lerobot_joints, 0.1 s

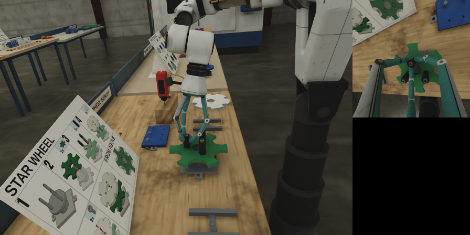R joints 86 31 -104 121 -114 64 42, 380 34 101, 19 24 -95, -57 -76 -31, 17, tips 0 -13 199, 13 8 199, -14 9 199. Torso joints 478. Base. Camera 265 684 515, 19 -87 -45, -98 -17 -9
{"j1.pos": 86.0, "j2.pos": 31.3, "j3.pos": -104.4, "j4.pos": 121.0, "j5.pos": -114.2, "j6.pos": 64.5, "j7.pos": 42.4, "grip.pos": 10, "thumb_x.pos": 0.0, "thumb_y.pos": -13.1, "thumb_z.pos": 198.9, "index_x.pos": 13.3, "index_y.pos": 8.0, "index_z.pos": 198.7, "middle_x.pos": -13.7, "middle_y.pos": 8.6, "middle_z.pos": 198.9, "t1.pos": 477.7, "forward.pos": 0.0, "left.pos": 0.0, "turn_left.pos": 0.0}

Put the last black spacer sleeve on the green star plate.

{"j1.pos": 85.6, "j2.pos": 31.3, "j3.pos": -104.6, "j4.pos": 120.9, "j5.pos": -114.9, "j6.pos": 64.3, "j7.pos": 42.5, "grip.pos": 1, "thumb_x.pos": 0.0, "thumb_y.pos": -8.1, "thumb_z.pos": 197.5, "index_x.pos": 1.6, "index_y.pos": 3.0, "index_z.pos": 194.4, "middle_x.pos": -2.9, "middle_y.pos": 4.4, "middle_z.pos": 195.2, "t1.pos": 477.7, "forward.pos": 0.0, "left.pos": 0.0, "turn_left.pos": 0.0}
